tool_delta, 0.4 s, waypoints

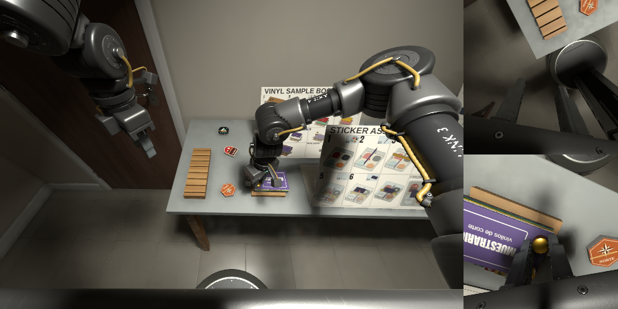R 99 569 339, 0 100 0, -83 0 -56, 21. L -209 310 283, 0 100 0, 76 -1 -64, 40. Base. Head 0 50. Camera 621, 0 77 64, 100 0 0

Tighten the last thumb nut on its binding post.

R500500500500500609479 L500500500
